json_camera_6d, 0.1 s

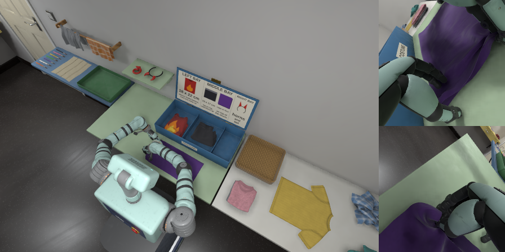R -303 205 1515, 2 57 82, -86 -40 31, 0, tips 10 40 100, 18 44 104, 4 49 104. L -258 112 1572, 11 56 82, -86 -37 36, 44, tips 12 -11 105, 18 -68 106, 3 -68 106. Base. Camera 1385, 1 -56 -83
{"right": {"position": [-0.303, 0.205, 1.515], "rotation": [-0.506, 0.715, -0.483, -0.862, -0.403, 0.307], "gripper": 0.000, "thumb": [0.010, 0.040, 0.100], "index": [0.018, 0.044, 0.104], "middle": [0.004, 0.049, 0.104]}, "left": {"position": [-0.258, 0.112, 1.572], "rotation": [-0.507, 0.744, -0.436, -0.855, -0.370, 0.363], "gripper": 0.044, "thumb": [0.012, -0.011, 0.105], "index": [0.018, -0.068, 0.106], "middle": [0.003, -0.068, 0.106]}, "base": [0.000, 0.000, 0.000]}

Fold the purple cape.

{"right": {"position": [-0.303, 0.206, 1.516], "rotation": [-0.506, 0.715, -0.483, -0.862, -0.402, 0.308], "gripper": 0.000, "thumb": [0.017, 0.059, 0.090], "index": [0.016, 0.029, 0.096], "middle": [0.004, 0.040, 0.100]}, "left": {"position": [-0.258, 0.114, 1.576], "rotation": [-0.507, 0.743, -0.437, -0.855, -0.369, 0.364], "gripper": 0.045, "thumb": [0.012, -0.011, 0.105], "index": [0.018, -0.068, 0.106], "middle": [0.003, -0.067, 0.106]}, "base": [0.000, 0.000, 0.000]}
